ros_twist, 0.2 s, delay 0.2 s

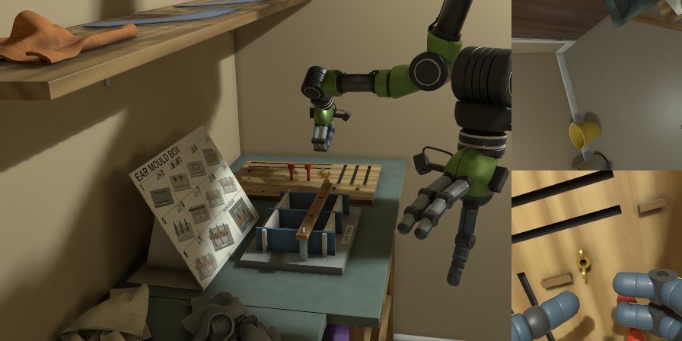R 318 -618 111, 0 0 -100, 70 72 1, 22, tips 0 -20 130, 12 19 130, -12 19 130. L 683 497 325, 66 30 -69, -63 -29 -72, 126, tips 0 75 145, 12 -74 147, -12 -74 147. Base. Camera 1128 1125 690, -30 -90 -31, -94 33 -5

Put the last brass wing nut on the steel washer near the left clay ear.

right_twist: {linear: {x: 0.000, y: 0.001, z: -0.079}, angular: {x: 0.02, y: 0.00, z: -0.01}}
right_gripper: {position: 0.022}
right_thumb: {thumb_x: 0.000, thumb_y: 0.000, thumb_z: 0.000}
right_index: {index_x: 0.000, index_y: 0.000, index_z: 0.000}
right_middle: {middle_x: 0.000, middle_y: 0.000, middle_z: 0.000}
left_twist: {linear: {x: 0.000, y: 0.000, z: 0.000}, angular: {x: 0.00, y: 0.00, z: 0.00}}
left_gripper: {position: 0.126}
left_thumb: {thumb_x: 0.000, thumb_y: 0.000, thumb_z: 0.000}
left_index: {index_x: 0.000, index_y: 0.000, index_z: 0.000}
left_middle: {middle_x: 0.000, middle_y: 0.000, middle_z: 0.000}
cmd_vel: {linear: {x: 0.000, y: 0.000}, angular: {z: 0.00}}
